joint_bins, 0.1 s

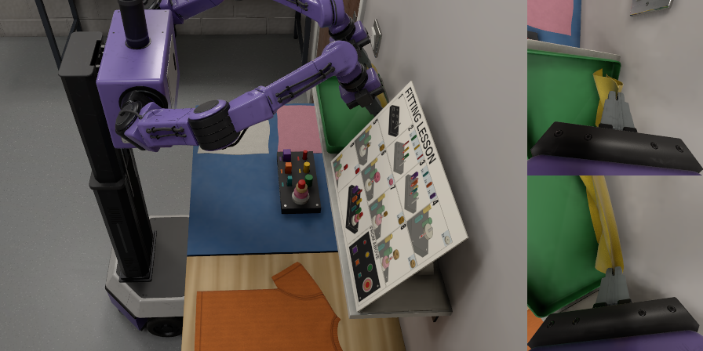R joints 130 38 62 80 76 78 -72, 672 -232 460, 59 0 -81, 81 1 59, 2. L joints 122 -3 70 51 -56 -86 -12, 673 -33 462, 58 0 -81, 81 0 58, 2. Torso joints 806. Base. Camera 319 -1231 1367, 4 66 -75, 100 -4 2

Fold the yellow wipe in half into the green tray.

129 129 127 132 128 130 130 6 128 132 130 137 125 128 133 3 128 128 128 128
